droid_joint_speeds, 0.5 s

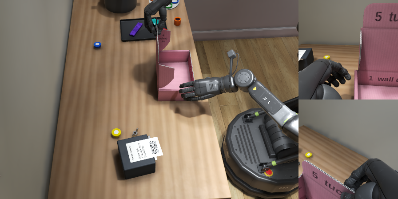R joints 92 15 -62 54 70 -71 35, 685 -44 1058, -7 34 -94, 99 13 -2, 0, tips 16 41 124, 21 54 125, 4 52 124, -12 49 121, -27 51 108. L joints 65 48 -76 113 16 -53 112, 563 108 906, 37 -56 -75, -92 -33 -21, 60, tips 15 -9 124, 21 -84 125, 4 -84 125, -13 -85 122, -27 -87 109. Torso joints 258. Base. Camera 783 905 1836, -5 -62 -78, -100 7 0

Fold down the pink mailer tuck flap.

[0.00, 0.00, 0.00, 0.00, 0.00, 0.00, 0.00, 1.00, 0.000, 0.000, 0.000, 0.000, 0.000, 0.000, 0.000, 0.000, 0.000, 0.000, 0.000, 0.000, 0.000, 0.000, 0.000, -0.09, -0.03, 0.00, -0.09, -0.10, 0.08, 0.02, 0.37, 0.000, 0.000, 0.000, 0.000, 0.000, 0.000, 0.000, 0.000, 0.000, 0.000, 0.000, 0.000, 0.000, 0.000, 0.000, 0.000, 0.000, 0.000, 0.000]
